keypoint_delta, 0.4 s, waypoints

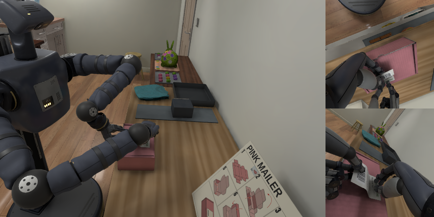R -27 551 688, 7 94 33, 19 -34 92, 3, tips 15 38 124, 24 55 126, 6 56 125, -10 40 67, -21 39 60. L -102 537 688, 87 30 38, 31 -95 4, 0, tips 15 -39 124, 23 -51 126, 6 -50 123, -10 -43 56, -22 -42 51. Base. Camera 1428, 4 50 87, 100 -8 0

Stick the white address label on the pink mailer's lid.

R499515499501501496503497505t500499500i500499500m500500500r499500499l500500500 L500500500501495500498504500t500502500i500498500m500498500r500500500l501500500 B500500500
